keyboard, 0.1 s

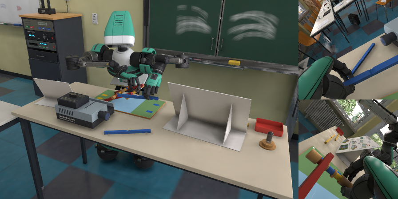R -79 613 1460, 25 90 -35, 84 -38 -39, 16, tips 15 29 124, 24 60 126, 6 60 125, -10 42 56, -22 41 51. L 4 560 1246, -12 99 4, 35 0 94, 9, tips 15 -35 124, 23 -59 125, 6 -59 124, -10 -43 56, -22 -41 51. Base. Camera 715, 1 42 91, 100 -2 0

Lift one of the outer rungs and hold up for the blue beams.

R> x15 L> d9 r7 w17 q2 x9
